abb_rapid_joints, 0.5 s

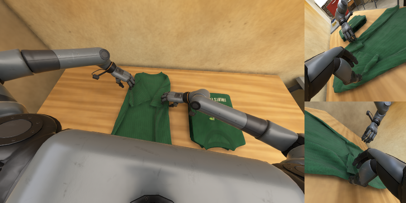R joints 25 59 -60 121 75 -29 -29, 425 -39 44, 5 27 -96, 22 93 28, 36, tips 17 20 123, 26 73 125, 6 73 125, -15 73 121. L joints 56 83 -74 111 121 -49 -68, 477 236 107, 0 0 -100, 0 100 0, 35, tips 17 -21 124, 26 -73 125, 6 -73 125, -15 -73 121. Torso joints 707. Base. Head 9 62. Camera 114 10 642, 46 7 -88, 16 -99 0
T_ROB_R: MoveAbsJ [25.3,59.3,-59.7,120.7,74.5,-28.9,-29.3], vmax, fine, tool0;
T_ROB_R: g_MoveTo 36.3;
T_ROB_R: Set_thumb [17.0,20.4,123.5];
T_ROB_R: Set_index [25.9,73.2,124.8];
T_ROB_R: Set_middle [5.6,73.1,124.6];
T_ROB_R: Set_ring [-14.9,73.3,120.8];
T_ROB_L: MoveAbsJ [55.6,82.6,-73.5,110.9,120.8,-48.8,-67.7], vmax, fine, tool0;
T_ROB_L: g_MoveTo 35.3;
T_ROB_L: Set_thumb [17.2,-21.3,123.9];
T_ROB_L: Set_index [25.9,-73.2,125.1];
T_ROB_L: Set_middle [5.6,-72.9,124.9];
T_ROB_L: Set_ring [-14.9,-73.1,120.5];
Set_torso [707.0];
Set_base [0.0,0.0,0.0];
Set_head [8.9,62.0];

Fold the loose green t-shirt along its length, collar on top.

T_ROB_R: MoveAbsJ [25.5,59.3,-59.7,121.3,72.8,-30.0,-27.3], vmax, fine, tool0;
T_ROB_R: g_MoveTo 36.1;
T_ROB_R: Set_thumb [16.7,19.9,123.6];
T_ROB_R: Set_index [25.6,73.2,124.8];
T_ROB_R: Set_middle [5.6,73.0,124.6];
T_ROB_R: Set_ring [-15.1,73.3,120.6];
T_ROB_L: g_MoveTo 35.6;
T_ROB_L: Set_thumb [17.2,-20.9,123.9];
T_ROB_L: Set_index [25.6,-73.4,125.1];
T_ROB_L: Set_middle [5.6,-73.7,124.3];
T_ROB_L: Set_ring [-15.0,-73.0,120.5];
